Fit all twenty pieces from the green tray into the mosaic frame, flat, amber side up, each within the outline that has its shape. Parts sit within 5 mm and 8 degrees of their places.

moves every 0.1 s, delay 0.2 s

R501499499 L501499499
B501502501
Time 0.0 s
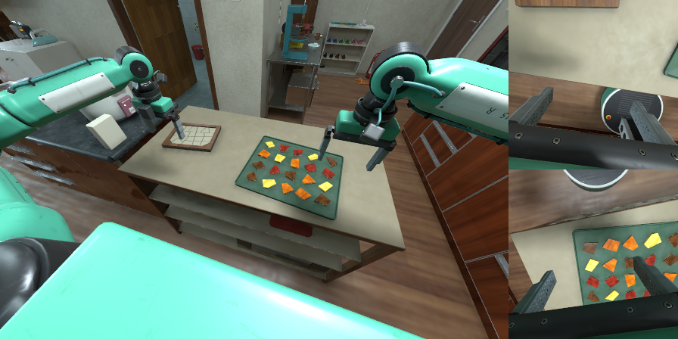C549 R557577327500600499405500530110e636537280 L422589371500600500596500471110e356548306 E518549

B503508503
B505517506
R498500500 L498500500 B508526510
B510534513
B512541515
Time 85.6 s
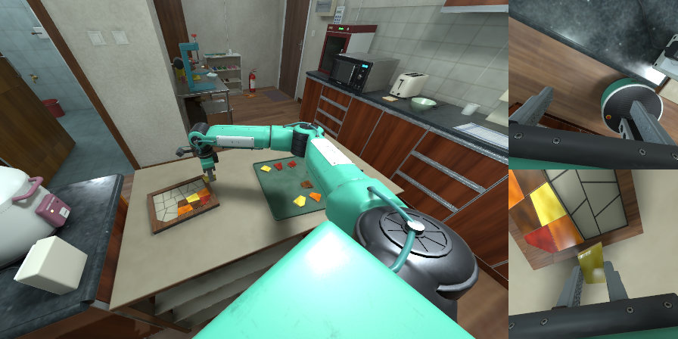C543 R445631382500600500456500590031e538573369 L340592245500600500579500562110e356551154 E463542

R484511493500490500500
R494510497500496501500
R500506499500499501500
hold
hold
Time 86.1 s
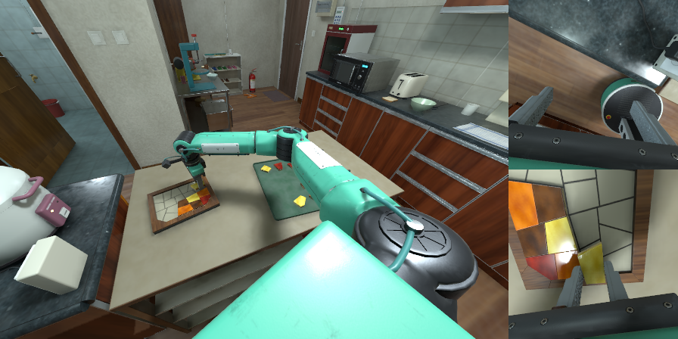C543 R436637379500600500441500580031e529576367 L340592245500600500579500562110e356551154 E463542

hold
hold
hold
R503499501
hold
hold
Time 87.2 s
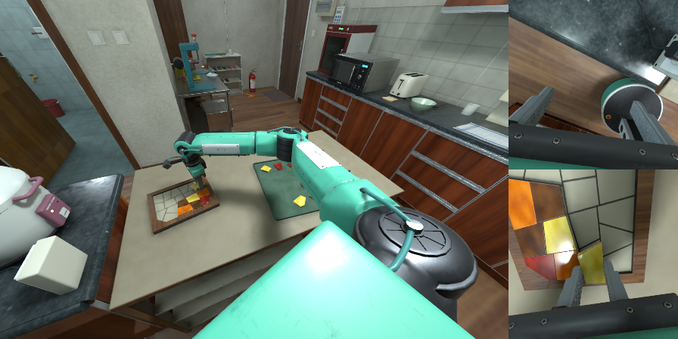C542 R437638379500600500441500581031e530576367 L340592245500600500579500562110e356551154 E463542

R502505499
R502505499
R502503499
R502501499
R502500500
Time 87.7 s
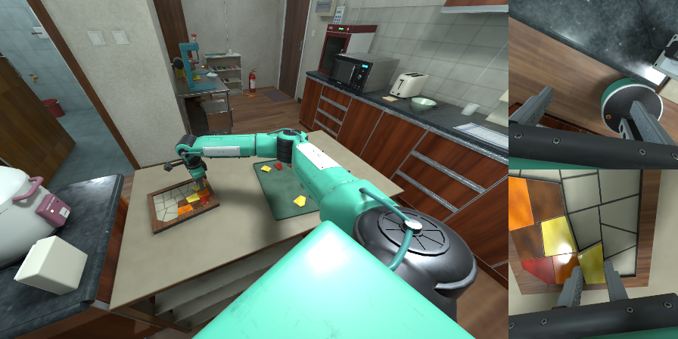C543 R437640379500600500441500581031e530578367 L340592245500600500579500562110e356551154 E463542

hold
hold
hold
R501499500500500500510
R501499500500500500507
hold
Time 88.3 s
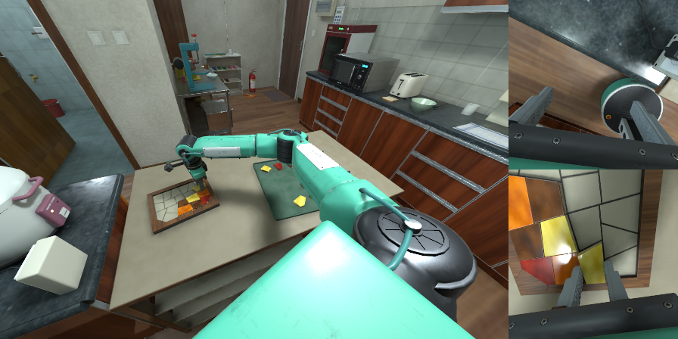C542 R437641379500600500441500581038e530578367 L340592245500600500579500562110e356551154 E463542

R502499499
hold
hold
hold
R502492500500500500512
R507486501500501500500
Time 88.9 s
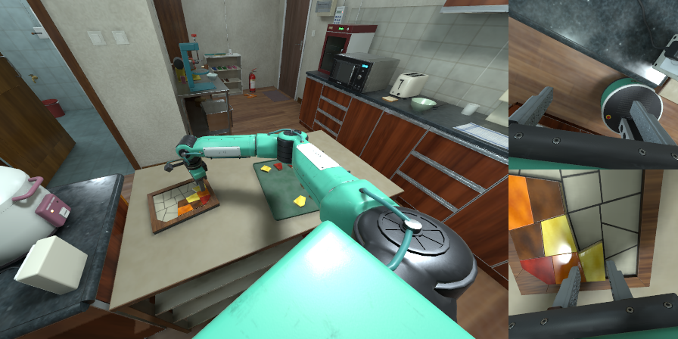C542 R437641379500600500441500581038e530578367 L340592245500600500579500562110e356551154 E463542

R523484505500504500500
R540487509500507500500e537492505
R550490512500508500500e545492504
R553493513500509500500e546492502
R554495512500509500500e547493499
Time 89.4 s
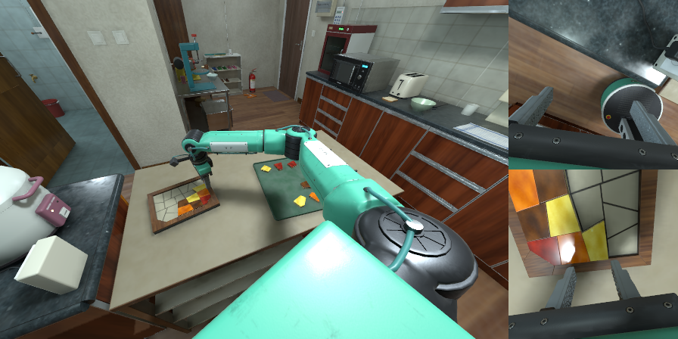C542 R449635382500600500447500585050e544574369 L340592245500600500579500562110e356551154 E463542

R553495512500509500500e546496496
R554496512500509500500e546497493
R554497512500509500500e545496491
R554498512499509500500e544494489
R553498512499509499500
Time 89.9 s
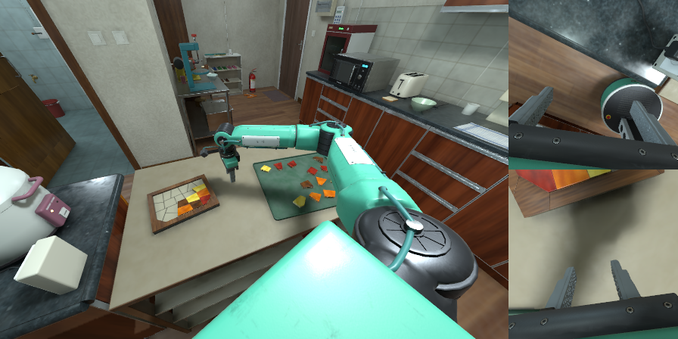C543 R477632389500600501462499592050e571570367 L340592245500600500579500562110e356551154 E463542

R553498512500509499500
R553498512500509500500
R553498512500509500500
R553499512500509500500
R553500512500510499500
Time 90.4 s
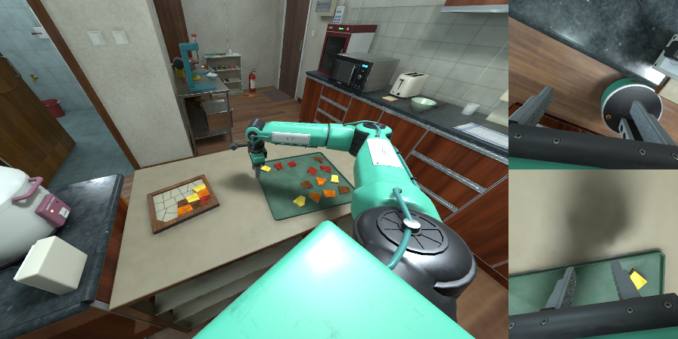C543 R505632396500600500478500597050e593567358 L340591245500600500579500562110e356551154 E463542

R553500512500510499500
R553500512500509500500
R554500512500509500500
R553500511500509500500
R553500511500509500500
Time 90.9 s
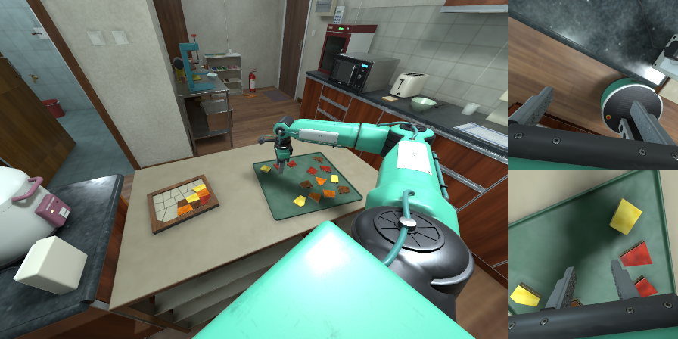C543 R533632403500600500495500600050e610562348 L340591246500600500579500562110e355551154 E463542

R553501512500509500500
R553501512500509500500
R553502512500509499500
R552503512500509499500
R552504511500509500500
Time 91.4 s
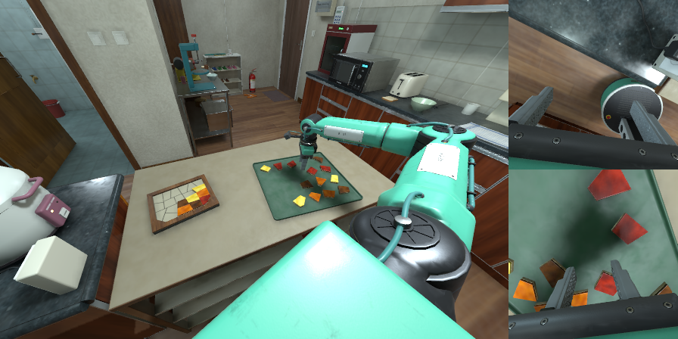C542 R561633410499600500512501599050e620558338 L339591246500600500579500562110e355551154 E463542

R551505510501509500500
R543506510501508499500
R534508507500506499500
R520509504500503500500
R509509501
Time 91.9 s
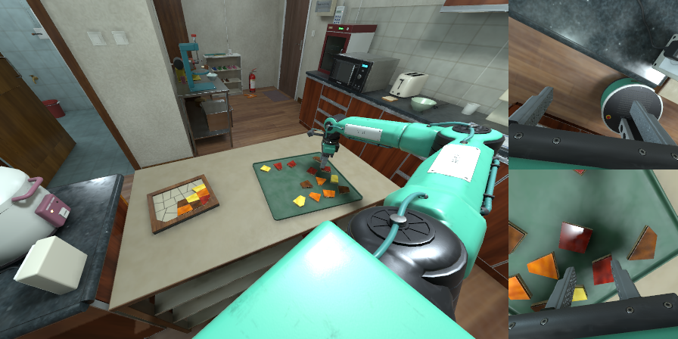C542 R587636416500600500528500596050e623556334 L339591246500600500579500562110e355551154 E462542

R502505499
R500501499
hold
hold
hold
hold
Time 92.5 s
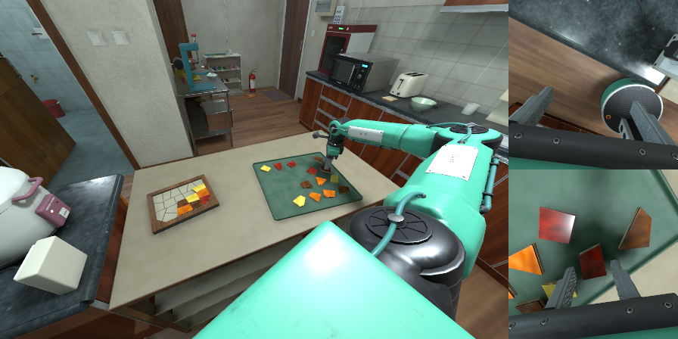C542 R591640417500600500529500596050e623556334 L339591246500600500579500562110e355551154 E463542

R498499498
hold
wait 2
R500502499500501500500
R500505499
R500508499
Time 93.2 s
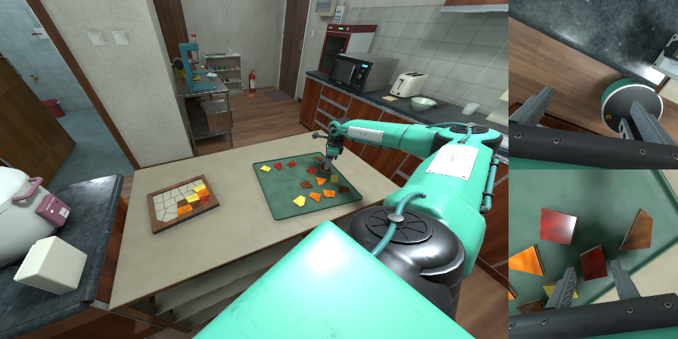C542 R590640417500600500530500595050e623556334 L339591246500600500579500562110e355551154 E463542

R500509499
R500508499
R501505499
hold
hold
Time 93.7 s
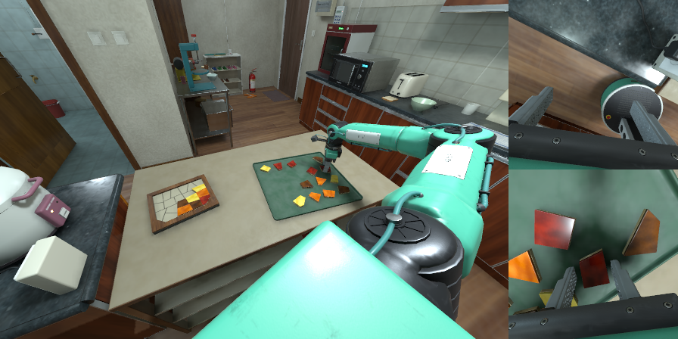C543 R590645417500600500530500595050e622557335 L339591246500600500579500562110e355551154 E463542

hold
R500499499500500500460
R500499499500500500460
R500499499500500500460
R500499499501500500490
R500499499501500500490
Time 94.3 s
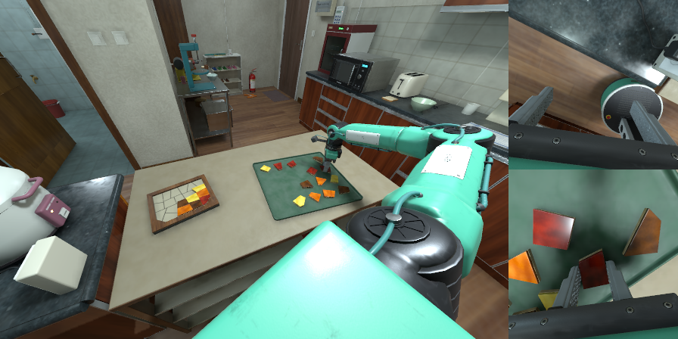C542 R590645417500600500530500595037e622557335 L339591246500600500579500562110e355551154 E463542

R500499499500500500490
hold
hold
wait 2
R500491499
R497483499500501500500
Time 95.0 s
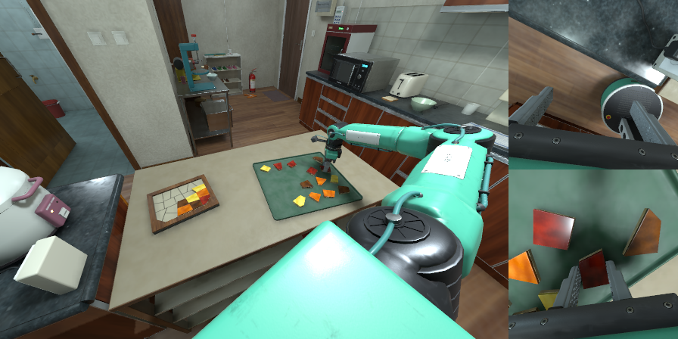C542 R590645417500600500530500595037e622557335 L339591246500600500579500562110e355551154 E463542

R483479495500507500500
R467479490500513500500
R456483487501516500500
R452488486500518500500
R451491486500519500500
